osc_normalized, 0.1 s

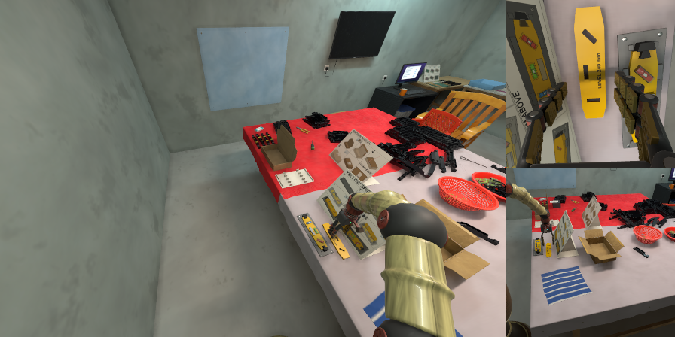R 705 74 76, -1 0 -100, -69 72 0, 72. Base. Camera 53 236 974, 64 39 -66, 52 -85 0

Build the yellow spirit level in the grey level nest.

[-0.012, -0.007, -0.030, -0.001, 0.001, 0.007, -0.10, 0.000, 0.000, 0.000]
